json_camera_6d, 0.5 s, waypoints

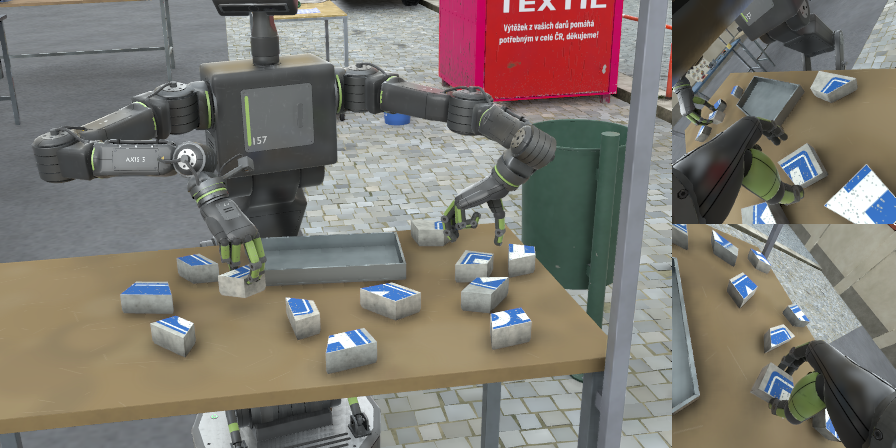R -170 88 1521, 3 93 36, 68 25 -69, 40, tips 15 19 124, 24 74 125, 6 74 125, -9 41 57, -21 41 52. L 274 24 1623, 4 93 37, 92 11 -38, 72, tips 15 -4 124, 24 -90 125, 6 -90 125, -10 -40 66, -21 -39 60. Base. Camera 705, -3 -93 -36
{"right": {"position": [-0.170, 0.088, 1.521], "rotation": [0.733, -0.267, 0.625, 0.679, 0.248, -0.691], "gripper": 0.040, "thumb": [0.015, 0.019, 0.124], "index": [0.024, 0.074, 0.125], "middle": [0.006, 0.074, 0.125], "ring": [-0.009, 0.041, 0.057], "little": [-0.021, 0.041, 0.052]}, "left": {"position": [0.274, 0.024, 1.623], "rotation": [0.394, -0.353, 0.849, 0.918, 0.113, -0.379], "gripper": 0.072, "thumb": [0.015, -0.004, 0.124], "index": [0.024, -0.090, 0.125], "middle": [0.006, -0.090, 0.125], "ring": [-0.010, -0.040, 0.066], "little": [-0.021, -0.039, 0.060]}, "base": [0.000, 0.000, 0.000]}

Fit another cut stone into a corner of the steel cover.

{"right": {"position": [-0.050, 0.037, 1.569], "rotation": [0.906, -0.170, 0.388, 0.423, 0.313, -0.850], "gripper": 0.026, "thumb": [0.017, 0.047, 0.117], "index": [0.022, 0.060, 0.122], "middle": [0.005, 0.059, 0.121], "ring": [-0.010, 0.043, 0.056], "little": [-0.021, 0.041, 0.051]}, "left": {"position": [0.275, 0.025, 1.624], "rotation": [0.387, -0.355, 0.851, 0.922, 0.112, -0.372], "gripper": 0.072, "thumb": [0.015, -0.003, 0.124], "index": [0.024, -0.090, 0.125], "middle": [0.007, -0.091, 0.125], "ring": [-0.010, -0.040, 0.066], "little": [-0.021, -0.039, 0.059]}, "base": [0.000, 0.000, 0.000]}
